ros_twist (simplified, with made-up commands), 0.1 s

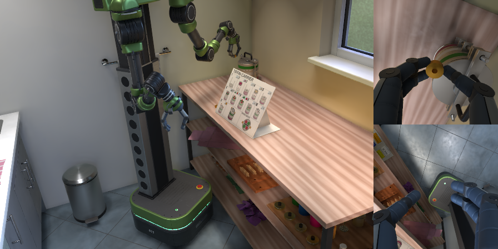R 395 -336 1011, -1 -1 -100, -83 -56 1, 48, tips 0 -33 146, 12 32 146, -12 32 147. L 70 835 985, 0 -1 -100, 37 93 -1, 18, tips 0 18 145, 12 -17 147, -12 -17 146. Base. Camera 1337 -1455 1762, -55 70 -45, 81 57 -9

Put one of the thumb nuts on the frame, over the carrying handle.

right_twist: {linear: {x: 0.000, y: 0.000, z: 0.000}, angular: {x: 0.00, y: 0.00, z: 0.00}}
right_gripper: {position: 0.049}
right_thumb: {thumb_x: 0.000, thumb_y: 0.000, thumb_z: 0.000}
right_index: {index_x: 0.000, index_y: 0.000, index_z: 0.000}
right_middle: {middle_x: 0.000, middle_y: 0.000, middle_z: 0.000}
left_twist: {linear: {x: 0.057, y: 0.189, z: 0.065}, angular: {x: 0.03, y: 0.00, z: -0.02}}
left_gripper: {position: 0.003}
left_thumb: {thumb_x: 0.000, thumb_y: 0.000, thumb_z: 0.000}
left_index: {index_x: 0.000, index_y: 0.000, index_z: 0.000}
left_middle: {middle_x: 0.000, middle_y: 0.000, middle_z: 0.000}
cmd_vel: {linear: {x: 0.000, y: 0.000}, angular: {z: 0.00}}
